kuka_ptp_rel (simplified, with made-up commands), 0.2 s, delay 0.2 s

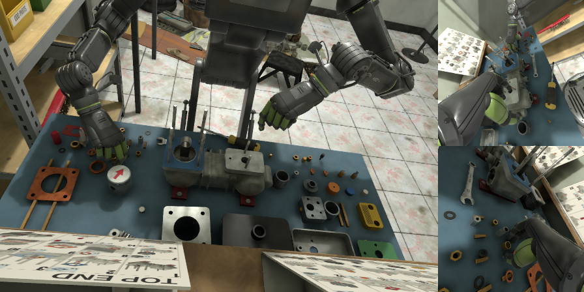R joints -6 38 6 97 70 -63 -62, 407 -338 17, 15 -1 -99, 61 79 8, 28, tips 15 24 124, 24 68 125, 6 67 125, -10 41 63, -22 40 55. L joints 39 40 -46 124 66 -77 -9, 370 74 182, 0 0 -100, -31 95 0, 39, tips 15 -10 124, 15 -84 125, 7 -43 74, -10 -40 66, -21 -39 60. Torso joints 459. Base. Camera 892 -154 662, -66 13 -74, -1 98 18

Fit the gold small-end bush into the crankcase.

R: PTP_REL {A1 1.86, A2 0.74, A3 -0.92, A4 -1.30, A5 1.17, A6 -2.87, A7 2.10}
R: GRIP(28.9)
R: SET_thumb({thumb_x -0.2, thumb_y 1.7, thumb_z -0.1})
R: SET_little({little_x -0.3, little_y 0.3, little_z 1.8})
